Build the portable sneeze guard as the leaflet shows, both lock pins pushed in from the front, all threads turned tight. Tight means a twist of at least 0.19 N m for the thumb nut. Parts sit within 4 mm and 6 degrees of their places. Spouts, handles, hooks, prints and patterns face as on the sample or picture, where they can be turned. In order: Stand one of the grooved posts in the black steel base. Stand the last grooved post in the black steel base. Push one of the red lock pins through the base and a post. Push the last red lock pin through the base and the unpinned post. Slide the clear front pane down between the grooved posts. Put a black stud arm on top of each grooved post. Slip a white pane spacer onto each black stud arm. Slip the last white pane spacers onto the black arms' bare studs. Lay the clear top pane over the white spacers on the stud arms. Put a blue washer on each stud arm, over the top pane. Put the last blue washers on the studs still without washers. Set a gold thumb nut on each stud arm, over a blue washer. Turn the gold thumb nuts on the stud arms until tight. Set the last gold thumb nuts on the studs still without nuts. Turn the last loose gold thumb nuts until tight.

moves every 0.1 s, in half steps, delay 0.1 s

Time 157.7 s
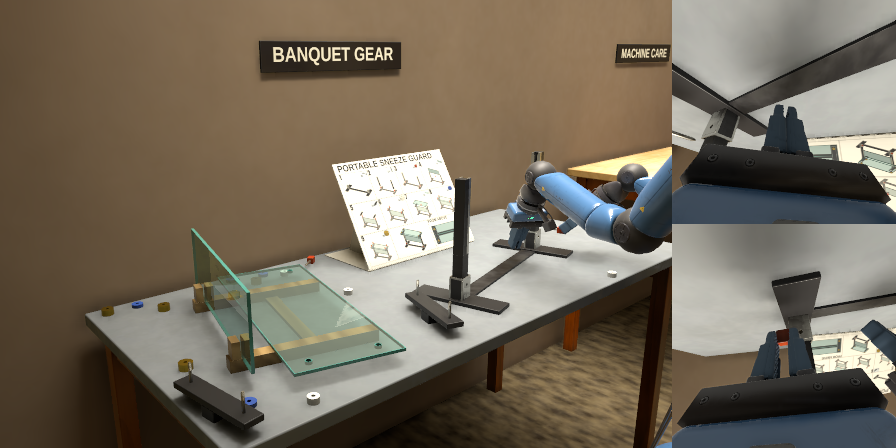C514 R660614668444570543440500420016e741598585 L619619649488590543402497479005e654582551

R483522480 L519516525487508492500
R489512491
L503500501
hold
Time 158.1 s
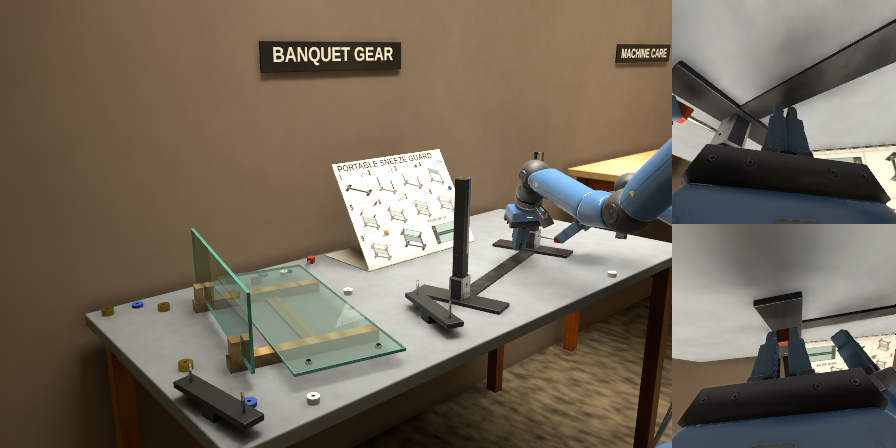C514 R657619663444571543440500420016e744598582 L624623656496594534401501485005e652575561

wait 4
R500498500
hold
hold
hold
